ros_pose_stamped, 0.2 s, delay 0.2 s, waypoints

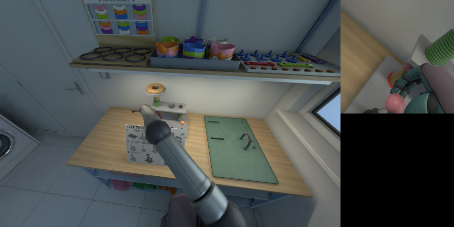R 689 413 153, 3 -1 -100, 100 4 3, 26, tips 15 27 124, 24 68 125, 6 68 125, -10 43 56, -22 42 51. Base. Camera 25 166 863, 72 8 -69, 11 -99 0
pose: {position: {x: 0.6890, y: 0.4125, z: 0.1531}, orientation: {x: 0.693, y: 0.721, z: 0.007, w: 0.012}}
gripper: {position: 0.0258}
thumb: {thumb_x: 0.0147, thumb_y: 0.0272, thumb_z: 0.1235}
index: {index_x: 0.0236, index_y: 0.0680, index_z: 0.1248}
middle: {middle_x: 0.0057, middle_y: 0.0680, middle_z: 0.1248}
ring: {ring_x: -0.0100, ring_y: 0.0428, ring_z: 0.0559}
little: {little_x: -0.0217, little_y: 0.0416, little_z: 0.0510}
base: {forward: 0.0000, left: 0.0000, turn_left: 0.000}

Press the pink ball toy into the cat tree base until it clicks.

pose: {position: {x: 0.6893, y: 0.4126, z: 0.1432}, orientation: {x: 0.693, y: 0.721, z: 0.004, w: 0.009}}
gripper: {position: 0.0111}
thumb: {thumb_x: 0.0173, thumb_y: 0.0561, thumb_z: 0.1125}
index: {index_x: 0.0214, index_y: 0.0517, index_z: 0.1197}
middle: {middle_x: 0.0059, middle_y: 0.0526, middle_z: 0.1183}
ring: {ring_x: -0.0101, ring_y: 0.0431, ring_z: 0.0558}
little: {little_x: -0.0210, little_y: 0.0407, little_z: 0.0517}
base: {forward: 0.0000, left: -0.0001, turn_left: 0.000}
